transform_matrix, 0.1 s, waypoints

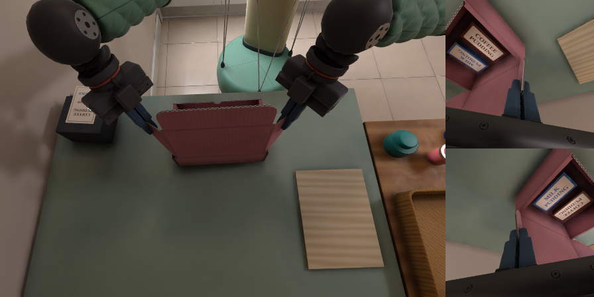R 921 2 180, 16 41 -90, -96 27 -4, 2. L 800 262 180, 42 -14 -90, 40 91 5, 2. Base. Camera 1041 234 624, -29 -15 -95, -40 92 -2
right matrix: -0.224 -0.962 0.156 0.921 -0.870 0.270 0.413 0.002 -0.440 -0.043 -0.897 0.180; gripper: 0.002
left matrix: -0.812 0.403 0.422 0.800 0.380 0.914 -0.142 0.262 -0.443 0.045 -0.895 0.180; gripper: 0.002
base: 0.000 0.000 0.000

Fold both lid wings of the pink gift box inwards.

right matrix: -0.452 -0.829 0.328 0.901 -0.733 0.555 0.393 0.006 -0.508 -0.063 -0.859 0.175; gripper: 0.000
left matrix: -0.856 0.095 0.509 0.790 0.116 0.993 0.011 0.244 -0.504 0.068 -0.861 0.176; gripper: 0.000
